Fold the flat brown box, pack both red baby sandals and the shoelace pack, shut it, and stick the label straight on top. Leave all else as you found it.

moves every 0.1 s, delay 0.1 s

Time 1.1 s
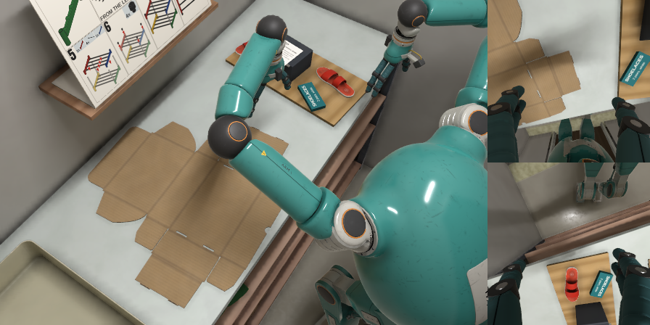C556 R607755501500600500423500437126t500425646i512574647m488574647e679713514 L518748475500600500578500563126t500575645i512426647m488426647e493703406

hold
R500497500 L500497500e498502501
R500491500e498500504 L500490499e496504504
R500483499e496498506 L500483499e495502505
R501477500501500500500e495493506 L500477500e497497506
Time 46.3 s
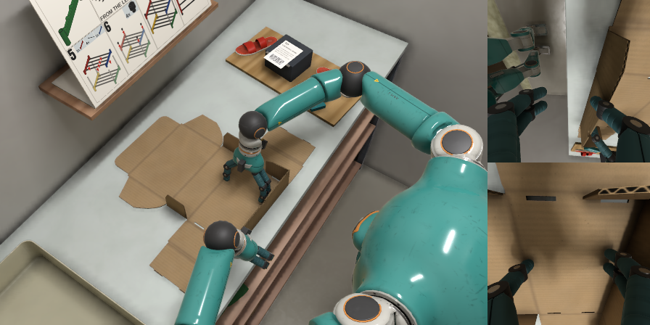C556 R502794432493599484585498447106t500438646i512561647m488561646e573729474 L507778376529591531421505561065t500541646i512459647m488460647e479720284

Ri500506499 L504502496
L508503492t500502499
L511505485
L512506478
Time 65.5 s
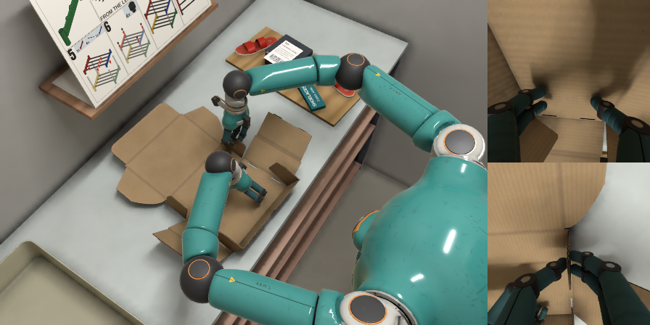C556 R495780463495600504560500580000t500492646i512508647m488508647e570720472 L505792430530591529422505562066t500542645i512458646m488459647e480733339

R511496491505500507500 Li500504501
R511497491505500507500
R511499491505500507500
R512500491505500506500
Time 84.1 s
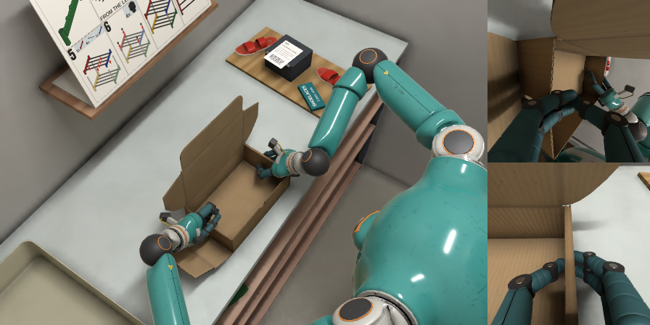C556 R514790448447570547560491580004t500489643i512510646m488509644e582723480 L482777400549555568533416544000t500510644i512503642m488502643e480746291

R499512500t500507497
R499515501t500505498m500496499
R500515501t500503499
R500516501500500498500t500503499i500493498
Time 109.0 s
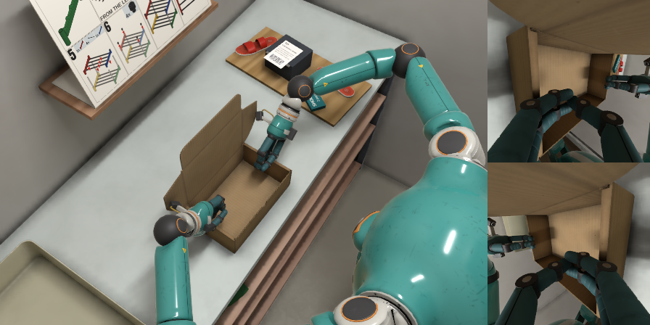C556 R513776437456567440540574554000t500495644i512502645m488502645e610727489 L486774402543568560540426554000t500506644i512499645m488499645e477735294

R500517501m500507502 L501517500
R500517501 L501518500
L502518500t500499499m500496501
Rt500502499i500504501 Li500493502
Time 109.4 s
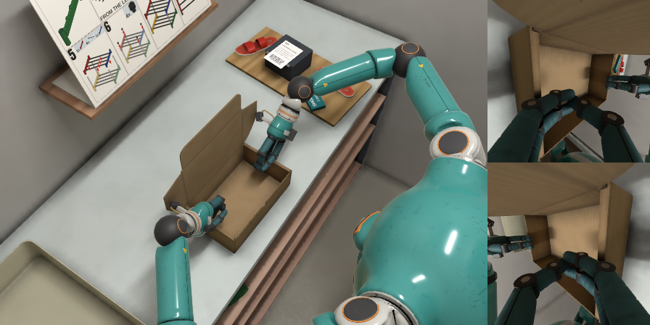C556 R513776437456568441540573555000t500493644i512500645m488499644e610726489 L486775402542568560541427554000t500507644i512501644m488501645e477735294

R499513501498499501500 L502514501m500495501
R499509501m500509502 L502510501
R499505501 L502507501i500492502
R500502501i500504501m500509502 L501504500
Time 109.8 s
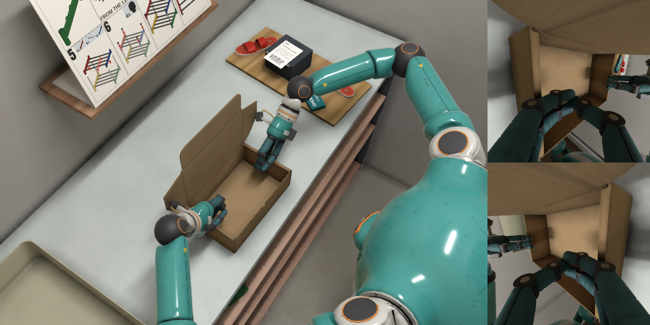C556 R513776437457568441540573556000t500493644i512500645m488500644e609726489 L486775402542569560541427555000t500508644i512501644m488501645e477735294

R500502501498500501500 Lt500499500m500496501
Rt500501500 L501505500i500494502
hold
hold
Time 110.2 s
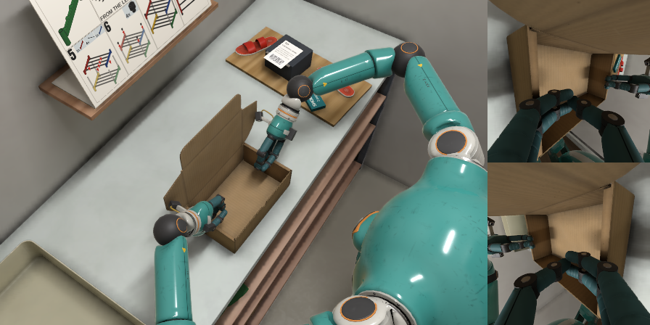C556 R513776437457568440540574555000t500494644i512503646m488503644e610726490 L486774402543568560540426554000t500507644i512498644m488498645e477735294

R502493502 L501495498
R503482504500499500500 L500484496500501499500
R504471507505494501500i500499500 L495472495499506504500i500497501
R505469511510488501500m500501500 L490468492498512509500t500496498i500503499m500503499
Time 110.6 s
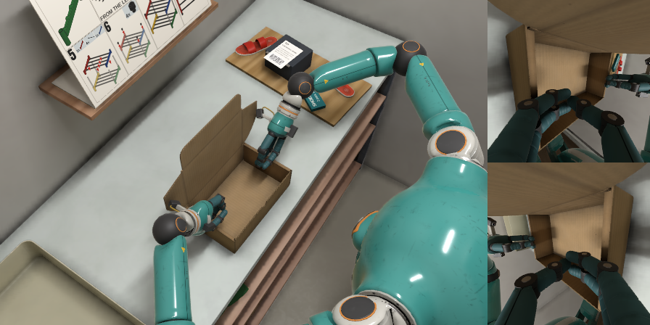C556 R513772438457567440539574555000t500495644i512504646m488507645e611724490 L487771402544568560540426554000t500506644i512494646m488497646e477734293

R504470516514483501500m500499500 L485469492497516513500t500485492i500512494m500511494
R503473519517480500500 L483473491495519515500t500477485i500520489m500519489
R503474520518479501500 L482474491494521517500t500483489i500514492m500514492
R503474519518479501500m500499500 L482473491495522517500t500491495i500508497m500509496
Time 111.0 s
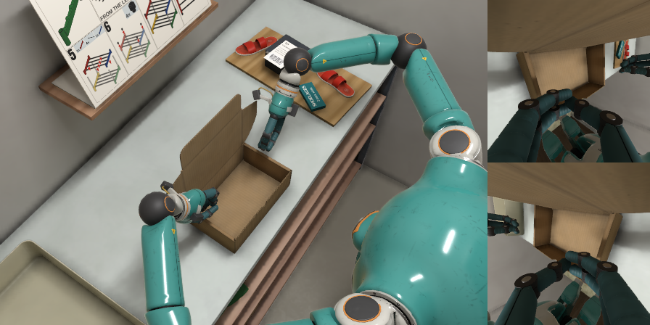C556 R515759445469578446523561576000t500495644i512503646m488508646e607717489 L481758398542578546564438545000t500502642i512497644m488498644e475725299

R504475519518479500500m500499500 L483473491495522517500t500498499i500502499m500503499
R504474519518479500500m500499500e484477493 L483474490495521517500t500504502i500497502m500498502
R503475519518479501500m500499500e487478493 L483474490495521517500t500505502i500496502m500497502
R503474519519479501500 L483474490495521517500t500504501
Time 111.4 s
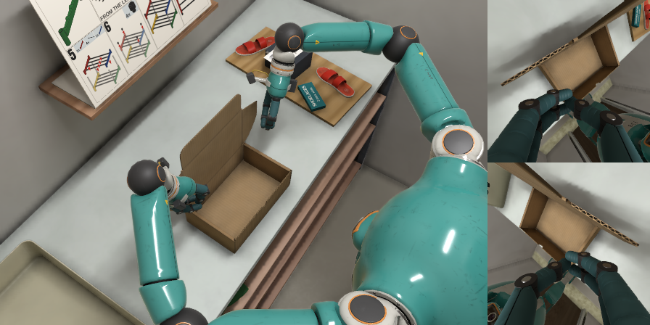C556 R517748454483591461495539592000t500495644i512503646m488507646e600709487 L473747393532591528589461524000t500504642i512497645m488498645e474716308

R504475519519479501500m500499500 L483475491495520517500
R501476518517481501500t500501500 L483476494495519517500i500499500m500499500e504472512
R487483516512486500500 L481483507496515512500t500490495i500508496m500508496e505475520
R474490514508491500500 L479490520498509507500t500480489i500516492m500516491e505483530
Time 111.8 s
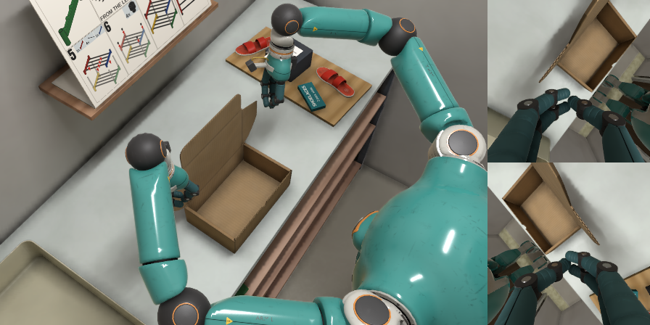C556 R519737463490598483466513593000t500495644i512503646m488506646e595701483 L465736389514598514599487497000t500507643i512494646m488496647e475706313

R470498510 L482498525499504503500t500476485i500520489m500520488
R475500506 L487500521t500484491i500513493m500514492
R487500502 L494500512t500492496i500507497m500508496
R496500500 Lt500499499i500502499m500502499
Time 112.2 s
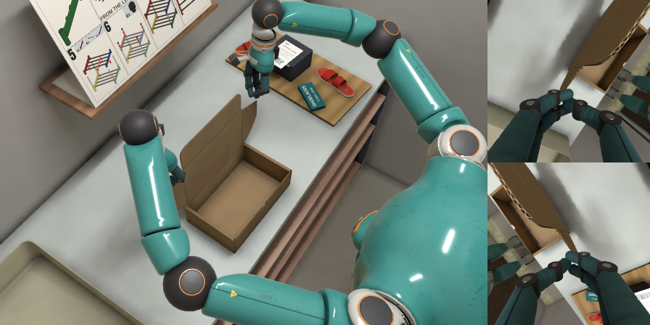C556 R508734467492599488458507591000t500495644i512503646m488506646e583699478 L457733398509599511599493488000t500500640i512499644m488500644e478701326

Lt500505502i500497501m500498501
R500501500 Lt500506502i500496501m500497501
Lt500505502m500497501
R500502500t500496500i500504500m500503500 L500502501t500508503i500493502m500493502
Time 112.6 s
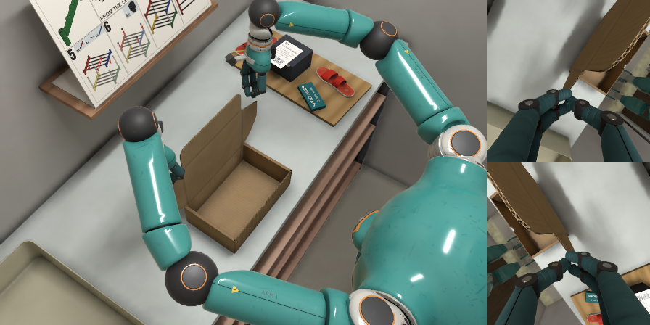C556 R507734467492599489458507591000t500495644i512503646m488506646e583699477 L457733399508599511599493488000t500504642i512496645m488497645e478701327

R500504500t500487501i500512501m500510501 L500504501t500515503i500487502m500485502
R499508499t500482501i500518501m500514501 L499508501t500518502i500484501m500482501
R498511499t500485501m500512501 L499511502
R498515498 L500516503t500507500
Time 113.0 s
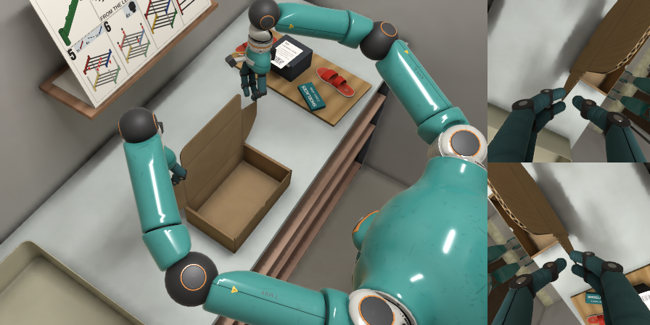C556 R507736467492599489459507591011t500485645i512512647m488514647e583700478 L456734399508599512599493488015t500517645i512485647m488485647e478702327

R498519498 L501519503t500502500i500497500m500497500
R498523498 L501522502
R498523498 L502523502
R498520498500503500500t500501500 L501521502500497500500t500499501
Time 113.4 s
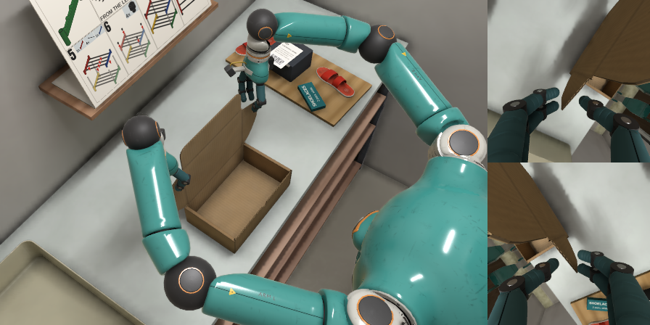C556 R506743466492599489458507591027t500476645i512521647m488521647e583703479 L457742400508599511599493488029t500524645i512478647m488478647e477706326

R498516498500507499500 L501516502500494500500m500501500
R499509499499512498500 L500508502499488499500i500501500
R499503500498516498500 L500503501499484498500t500499500
R500500500498518499500 L500500500499482498500
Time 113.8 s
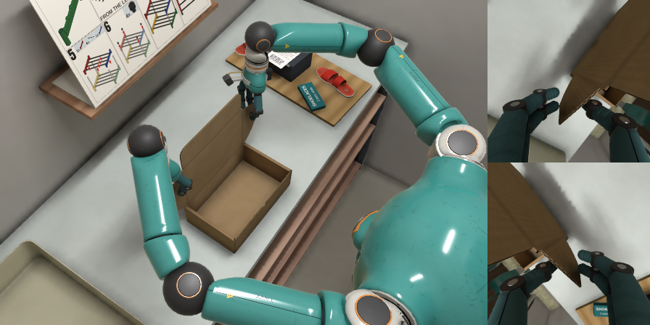C556 R505750466492599489468508594027t500477645i512522647m488521647e583706479 L457749401508599511600492498028t500523646i512478647m488478647e476709325

R501500499498518499500 L501500499499482498500
R502500499499518499500 L502500499499482499500
R502500498499519499500 L502500499499481499500
R503499497499519500500 L503500498500481499500
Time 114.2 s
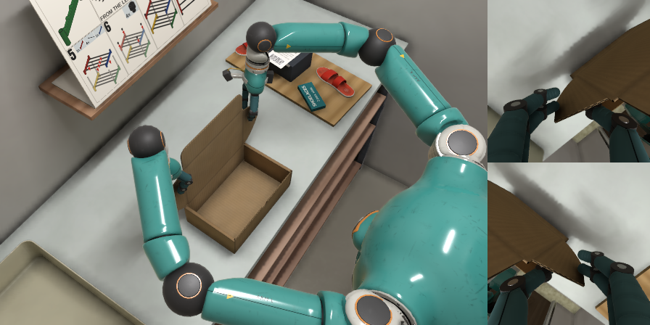C556 R505750466491599489495510599027t500477645i512522647m488521647e584706480 L458749401507599512596490525027t500523646i512479647m488478647e476709325

R504500497499518500500m500500499 L504500497501482500500m500501499
R505500496499518500500 L505500497501482500500t500499500
R505500496499518501500m500499499 L505500497501481500500
R504500495500519502500m500498499 L506500497502481500500m500502499
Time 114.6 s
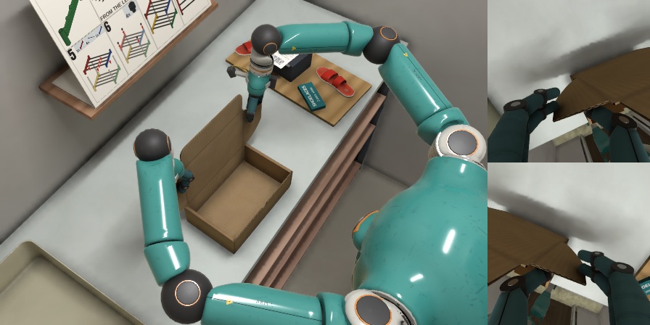C556 R507750464488599491522511597028t500477645i512522647m488523647e586706481 L459749400505599514586489550028t500523646i512479647m488477647e475709321

R504500495500519502500t500501500e509495503 L506500498502481500500m500503499
R504500494499518502500m500497499e508493502 L506500498502482500500t500499499
R504500493499518503500e510496503 L507500499503482501500
R504500493499518504500m500497500 L507500499505481501500m500504499
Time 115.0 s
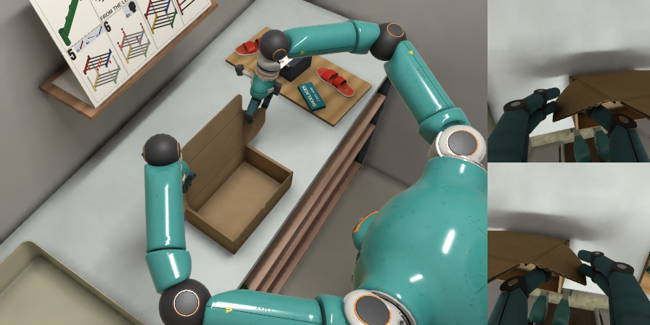C556 R508750462483598495547513587028t500477645i512522647m488523646e590704482 L462749399500598518569487572028t500523646i512479647m488477646e475708317

R504502493499518505500 L508501498505482501500
R503500493499518506500m500496500 L508500499506482502500t500498500
R504501493500518506500t500502500 L508500500506482502500m500504500
R504502492499518506500 L508501499506482502500
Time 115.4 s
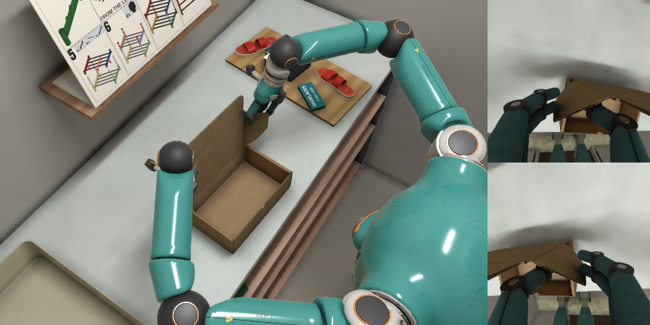C556 R510750459475597500567517572028t500477646i512522647m488523647e595703484 L465750398492597524548483586028t500523645i512479647m488478646e475708311

R503502492499517507500m500496499 L508501500507483502500e501496489
R502502493499517507500 L507501500508483501500m500505499
R502501493498516507500 L507501501508484501500t500498499
R501501495498510505500m500496500 L504501501505490501500
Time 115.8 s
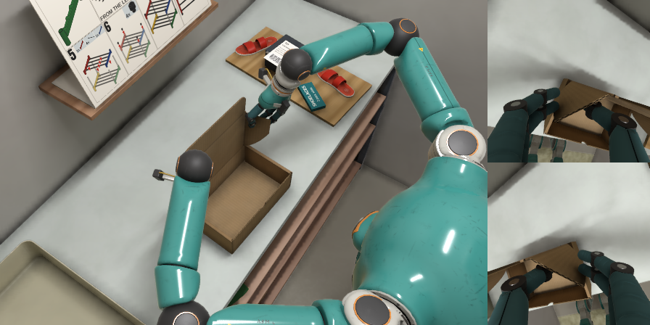C556 R511751456466594507581525552027t500477646i512522647m488522646e598703485 L468750398483594530525475593027t500523646i512479647m488478647e475707307

R500501498499504502500 Lt500497499
L500500500
hold
R499500500500501501500 L500500500501498500500
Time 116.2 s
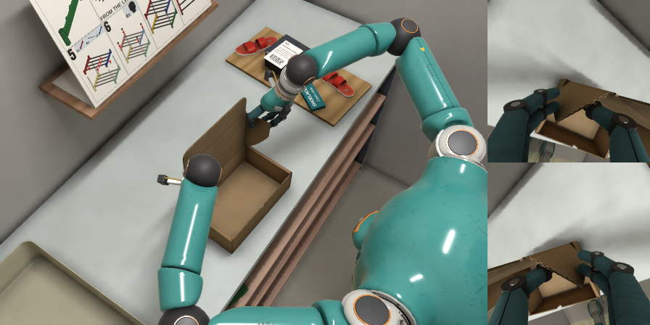C556 R511751455463592509585530544027t500477646i512522647m488521647e599703485 L469750398479592532517471594027t500523646i512479647m488479647e475707305

R500501497500507503500t500503499 L503501501504493500500t500497499
R501502494499513507500 L506501501507487500500
R501502492498516509500m500497499 L508501501509484501500
R501502492497516509500 L508501502510484501500
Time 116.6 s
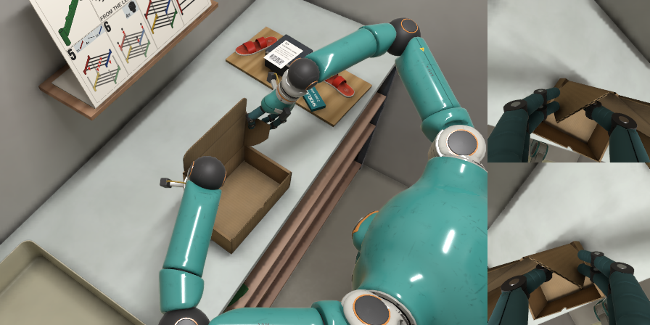C556 R511751454459590513587534536027t500477646i512522647m488521647e599703485 L470750398476591535507466594027t500523646i512479647m488479646e475707304

R500502492497516510500e501498500 L507501503511484501500m500504500
R499502492497516510500t500503498e500498500 L507502503511484500500
R499501492496515510500e498502500 L507502503511485500500
R499502493495515510500m500498500 L506502504511485500500
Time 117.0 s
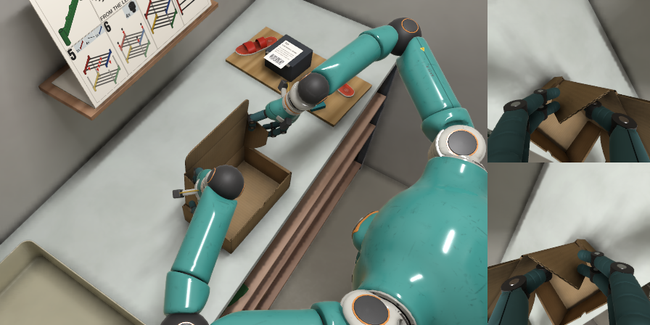C556 R511752451450585520587548513026t500478646i512522647m488520646e599703485 L474751400466585541486452587026t500523646i512479647m488480647e475709303

R498502493495515511500m500499500 L506502505512485499500
R497501493496514511500 L505500505512486499500
R498502495496511508500 L504501503509489499500m500502500
R499501498498506504500m500499500 L502501502505494499500
